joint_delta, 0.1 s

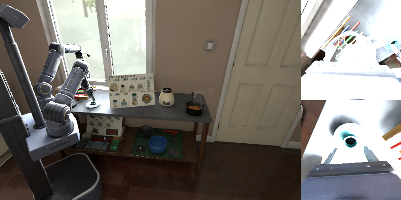R joints -43 71 18 74 -53 55 84, 415 230 77, 26 1 -97, -3 100 0, 80. L joints 12 35 -39 57 7 80 131, 476 547 246, 0 0 -100, -9 -100 0, 80. Torso joints 430. Base. Camera -45 -1174 811, 56 68 -48, 77 -64 0

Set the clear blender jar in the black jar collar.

R498523486502490474513500 L500499500499500501500503 B500500500
